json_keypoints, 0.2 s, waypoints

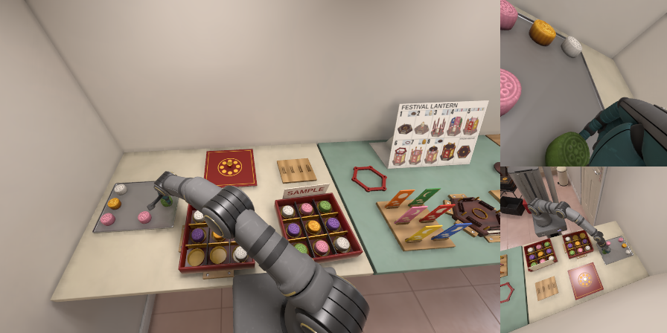R 506 461 32, 0 0 -100, 77 64 0, 24, tips 13 14 104, 13 63 105, 5 36 61. Base. Head -5 48. Camera 19 154 731, 67 -6 -74, -8 -100 0
{"arm": {"points": [505.7, 461.0, 152.2, 488.7, 447.0, 32.2, 522.3, 474.7, 32.1], "thumb": [12.8, 13.7, 104.5], "index": [12.8, 63.4, 105.4], "middle": [5.0, 36.5, 60.8]}, "base": [0.0, 0.0, 0.000], "head": [-0.081, 0.830]}

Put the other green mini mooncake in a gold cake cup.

{"arm": {"points": [495.4, 462.0, 182.2, 485.0, 453.0, 62.2, 506.1, 470.3, 62.2], "thumb": [13.6, 29.5, 101.8], "index": [14.1, 47.2, 102.4], "middle": [5.0, 36.5, 56.4]}, "base": [0.0, -0.5, 0.000], "head": [-0.083, 0.830]}
